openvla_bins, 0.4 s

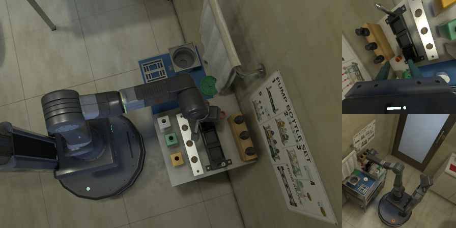R 144 20 1067, 36 21 91, -93 -1 37, 51. Camera 1984, 0 -20 -98

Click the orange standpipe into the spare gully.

119 152 156 95 100 40 118
